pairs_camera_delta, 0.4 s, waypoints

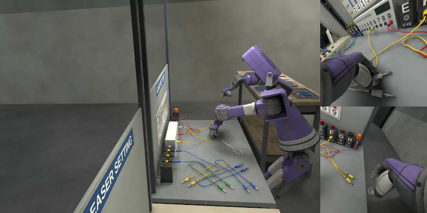R 586 -57 2192, 5 95 32, -80 -15 59, 26, tips 15 26 124, 24 67 125, 6 67 125, -10 40 66. L 430 240 1993, 1 94 35, 68 -26 68, 8, tips 15 -34 125, 24 -57 126, 6 -57 125, -10 -41 61. Base. Camera 899, -5 -95 -32

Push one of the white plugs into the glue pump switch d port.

R: position x=+0 y=+0 z=+0 grip=+1 thumb thumb_x=+0 thumb_y=+0 thumb_z=+0 middle middle_x=+0 middle_y=+0 middle_z=+0 ring ring_x=+0 ring_y=+0 ring_z=+0 | L: position x=-3 y=-41 z=-15 rotation rx=+0.0 ry=-0.4 rz=-0.3 grip=-8 thumb thumb_x=+2 thumb_y=-16 thumb_z=-5 index index_x=-3 index_y=+10 index_z=-4 middle middle_x=+0 middle_y=+5 middle_z=-2 ring ring_x=+0 ring_y=-1 ring_z=-4
